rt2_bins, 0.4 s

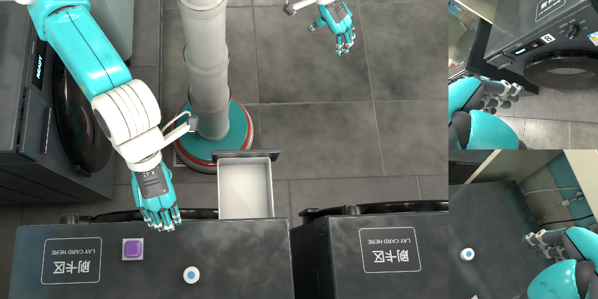R 314 -379 1246, 2 -1 -100, 86 -51 2, 63, tips 10 -8 81, 14 69 82, 3 70 83, -8 70 80, -19 69 68. L 298 49 1144, 0 0 -100, -100 0 0, 63, tips 10 8 81, 14 -69 82, 3 -70 83, -8 -70 80, -19 -69 68. Camera 423 -383 1775, -18 20 -96, 73 68 1

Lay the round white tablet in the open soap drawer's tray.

0 166 91 128 128 125 85 0 128 128 128 128 128 128 128 128 128 128 128 128 128 128 128 130 130 125 128 128 128 0 128 128 128 128 128 128 128 128 128 128 128 128 128 128 128
